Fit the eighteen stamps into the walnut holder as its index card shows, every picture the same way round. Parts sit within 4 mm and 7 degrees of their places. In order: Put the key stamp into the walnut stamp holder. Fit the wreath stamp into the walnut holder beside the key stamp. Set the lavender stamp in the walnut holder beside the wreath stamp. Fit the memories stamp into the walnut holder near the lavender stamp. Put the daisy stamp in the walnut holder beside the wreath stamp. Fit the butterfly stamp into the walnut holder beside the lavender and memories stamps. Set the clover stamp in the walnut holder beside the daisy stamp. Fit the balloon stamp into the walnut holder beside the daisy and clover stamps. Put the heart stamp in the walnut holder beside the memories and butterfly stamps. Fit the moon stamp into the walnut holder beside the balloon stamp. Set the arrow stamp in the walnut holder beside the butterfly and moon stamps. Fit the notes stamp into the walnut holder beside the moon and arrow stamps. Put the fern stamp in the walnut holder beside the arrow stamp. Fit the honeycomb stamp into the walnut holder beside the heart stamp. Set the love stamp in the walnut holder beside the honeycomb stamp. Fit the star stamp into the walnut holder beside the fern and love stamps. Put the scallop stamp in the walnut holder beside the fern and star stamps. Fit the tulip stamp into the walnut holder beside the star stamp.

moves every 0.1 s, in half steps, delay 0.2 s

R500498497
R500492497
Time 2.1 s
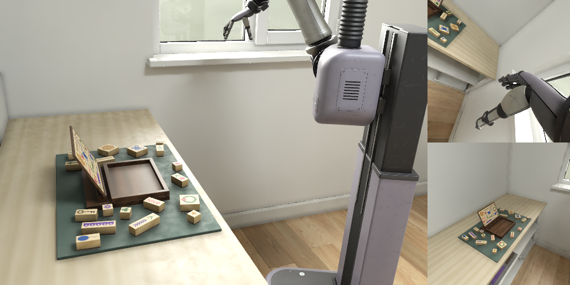C522 R527555673500600500400500509081t513490603i518589604m503590605r489590602e562501601

R500480497e500482500
R501466498e500466503
R501458498e500456503
R501468498e499466502
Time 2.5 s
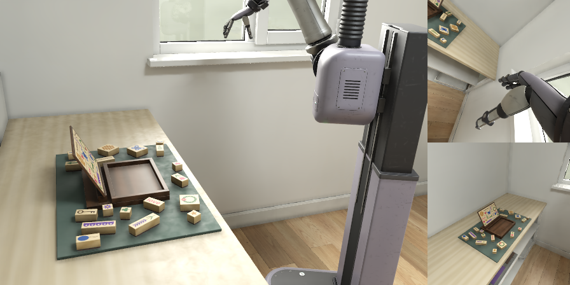C522 R527553673500600500400500509081t513490603i518589604m503590605r489590602e562500601

hold
hold
R500498497
hold
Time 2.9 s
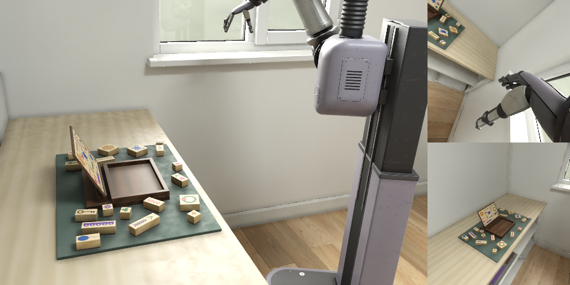C522 R527548673500600500400500509081t513490603i518589604m503590605r489590602e562494602

hold
B501501502
B506505511
B514510525
B522517539
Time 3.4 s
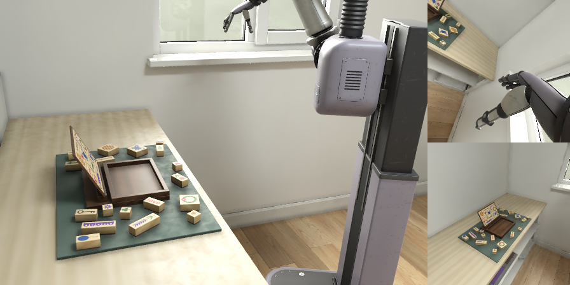C522 R526548672500600500400500509081t513490603i518589604m503590605r489590602e562494601

B529522551
B534527561
B537530568
B538532571
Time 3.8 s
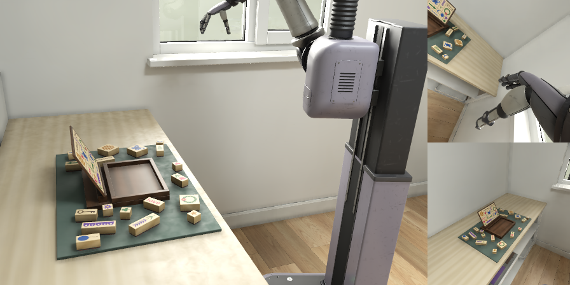C522 R499548653500600500400500496081t513490603i518589604m503590605r489590602e547494589

B538532571
B537531569
B534528564
B530524555
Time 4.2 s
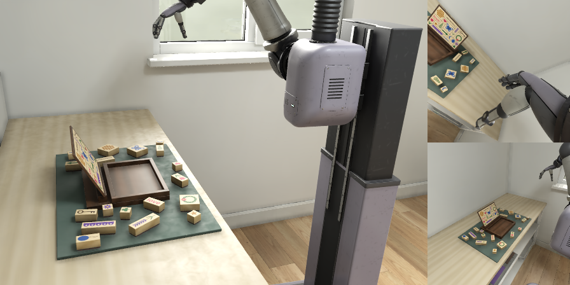C522 R461548613500600500403500474081t513490603i518589604m503590605r489590602e521494562

B524519544
B517513531
B509507516
hold
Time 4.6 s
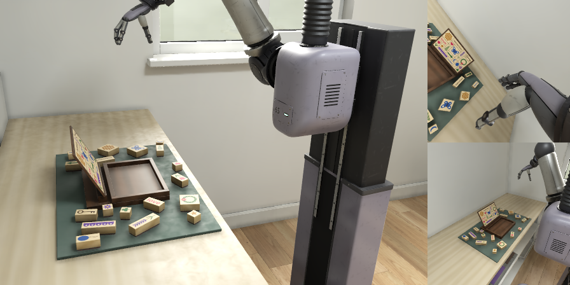C522 R439548579500600500409500459081t513490603i518589604m503590605r489590602e506494537

hold
hold
hold
hold
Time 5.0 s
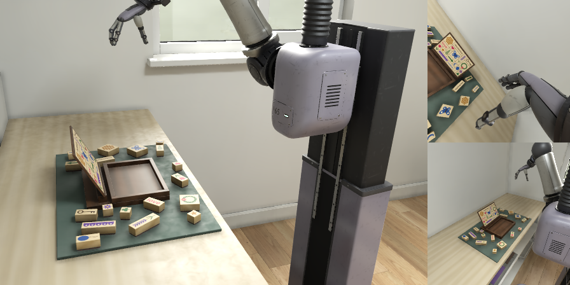C522 R437548577500600500409500458081t513490603i518589604m503590605r489590602e504494533

hold
hold
hold
hold
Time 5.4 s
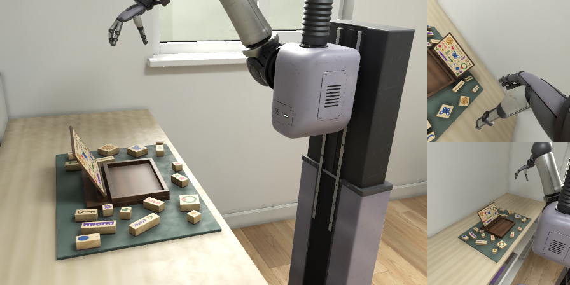C522 R437548576500600500409500458081t513490603i518589604m503590605r489590602e504494532

Ri501500500r500493501
Rm501500500r500468497
Ri502500500m502500500r501447475
Rr502454458
Rr502476461
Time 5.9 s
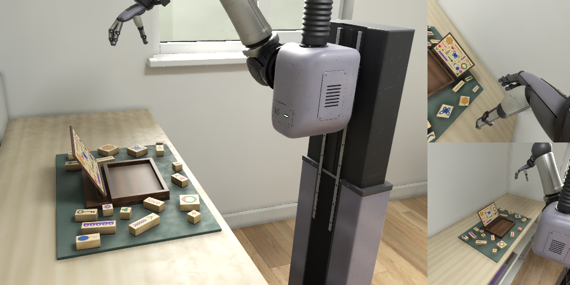C522 R437548576500600500409500458081t513490603i518589604m503590605r489579603e504494532

hold
Rr501499493
Rr500500495
R500500497r500501496
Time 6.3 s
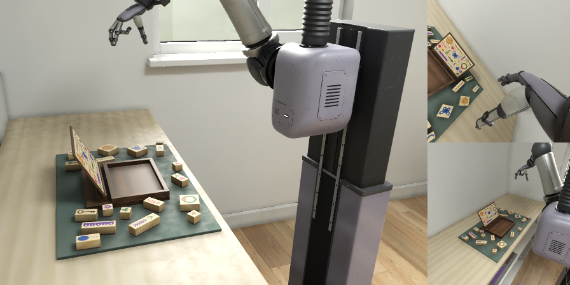C522 R437548576500600500409500458081t513490603i520589604m505590605r492533561e504494532

R495504493
R486512485499502502500e499502502
R474524475496504505500e499502502
R462536464495508506500e497502503
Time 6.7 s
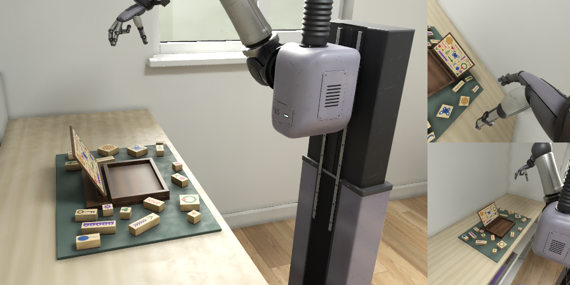C522 R437548576500600500409500458081t513489603i520589604m505590605r492534556e503494532

R454546452492510506500e493502502
R446556437490512505500e493504502
R442564420489516506500e492504501
R443572405488518505500e493504499
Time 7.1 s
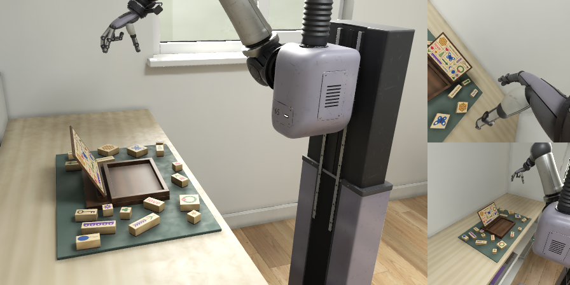C522 R431554571497600497408496462081t513489603i520589604m505590605r492534556e503494532

R447576390486520504500e493504499
R456578377485524502500e493506499
R469578362484526500500e494504500
R486576349484528497500e496504499
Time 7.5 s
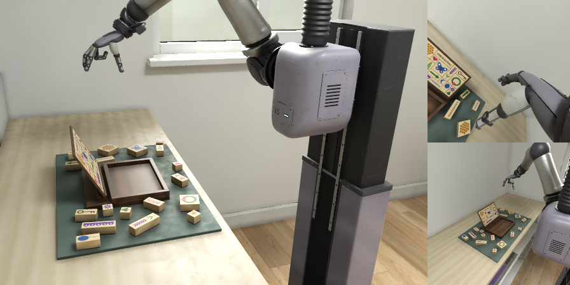C522 R420567555494599490404491472081t513489603i520589604m505590605r492534556e501495532

R505572342487528494500e496504499
R526566339489528491500e496502499
R547556339492528488500e498502499
R570546344495526485500e498500499
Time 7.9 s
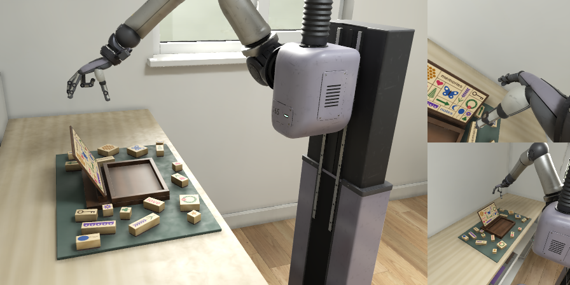C522 R416581528493598481401491490081t513489603i520589604m505590605r492534556e500496532

R589534352499524486500e501500498
R606522367503522487500e501498498
R615510383506520487500e503498500
R622498400509516489500e503498500
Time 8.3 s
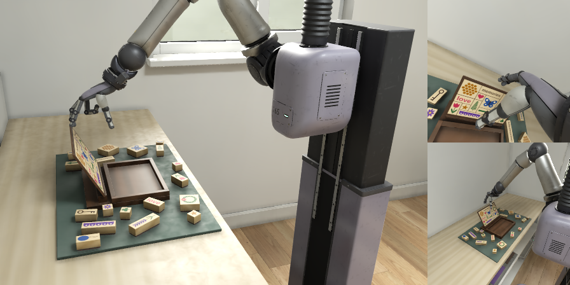C522 R427591500498598478400500507081t513489603i520589604m505590605r492534556e500496531

R625488418514514491500e504498501
R622480437515510495500e503498503
R615474454517508496500e505498504
R604470469514506499500e505496504
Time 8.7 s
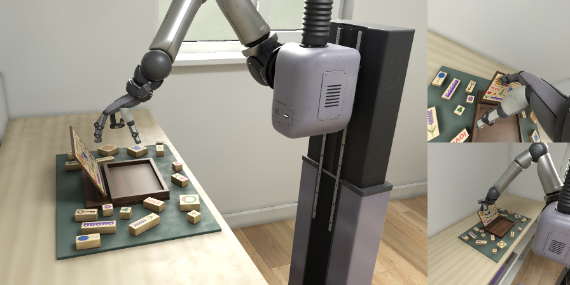C522 R448591481503599484402506518081t513489603i520589604m505590605r492534556e501496530

R592468480514504502500e505496504
R579470489513502503500e502498504
R565472496511502502500e502498504
R549476498509502502500e502498504
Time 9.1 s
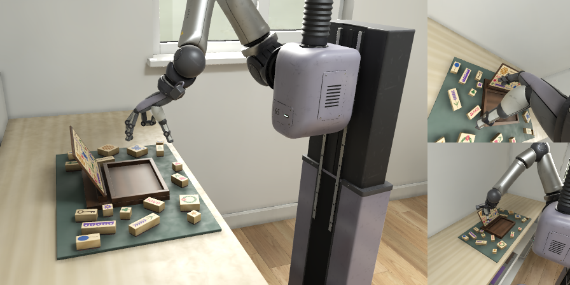C522 R467586475503600493403504523081t513489603i520589604m505590605r492534556e502495531

R535482499506500502500e502500501
R521490500506500502500
R511494499
hold
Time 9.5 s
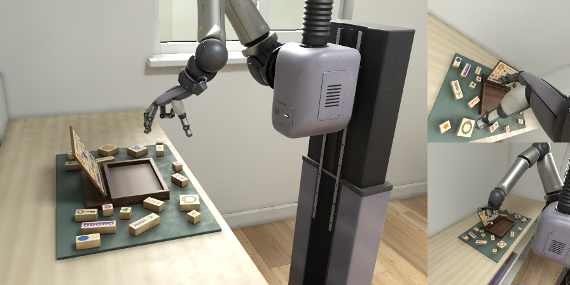C522 R477582475500600499403501524081t513489603i520589604m505590605r492534556e502494532

hold
hold
R490508499500498500500t500504501i500494501m500496500
R477520496501496498500t500512501i500486501m500488500
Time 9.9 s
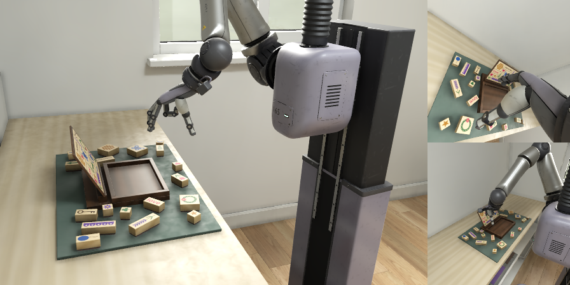C522 R478581475500600500403500524081t513489603i520589604m505590605r492534556e503494531

R454542495505490497500t500511501m500488500e464526487
R433562495508486494500t500506500i500496500m500490500
R414578492511484494500t500504500i500498500
R404588491512482492500t500504500i500498500m500499500
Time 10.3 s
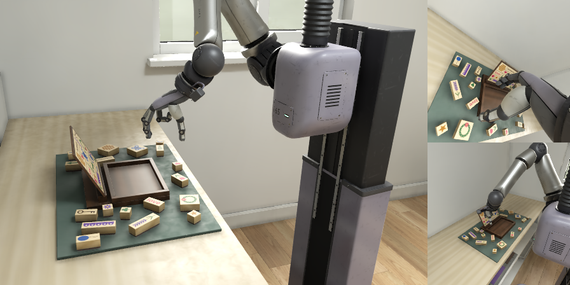C522 R473586474501600502402501521065t513500605i520576605m505578605r492534556e500496530

R399592491514480493500t500510501i500493500m500497500r500500498e438570467
R399592491514478493500t500503500i500499500m500498500r499500500
R397594493512478495500t500499500i500501500m500499500
R397592493512480495500i500503500m500501500r500500501
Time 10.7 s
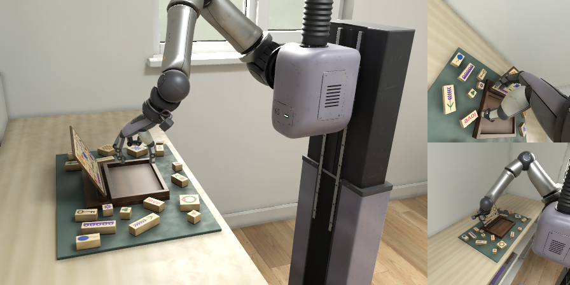C522 R456602473506599511401505510055t513506605i520572605m505575605r492534555e489506524

R400592493514480496500
R404590491514480496500e461598469
R417580491511482496500
R433568495510486498500
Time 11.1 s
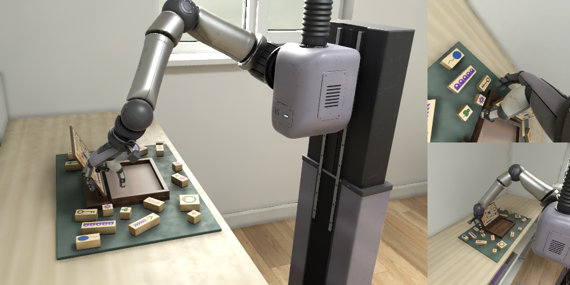C522 R437619472508598520400509498058t513504605i520575606m505575605r492534555e480521518

R456550496
R474534496503494500500
hold
hold
